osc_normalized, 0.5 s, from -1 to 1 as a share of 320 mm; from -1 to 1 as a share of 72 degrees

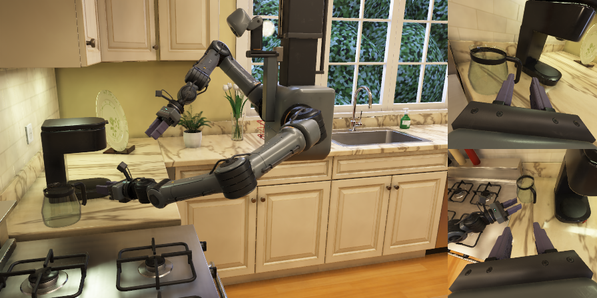R 549 -44 287, 67 32 -67, 44 -90 0, 44. L 720 67 120, 76 -64 -14, -64 -77 3, 34. Base. Camera 482 1362 589, -14 -96 -25, -99 15 0

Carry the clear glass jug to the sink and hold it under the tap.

[0.000, 0.000, 0.000, 0.000, 0.000, 0.000, 0.05, 0.035, -0.028, -0.015, 0.000, 0.000, 0.000, 0.27, 0.000, 0.000, 0.000]
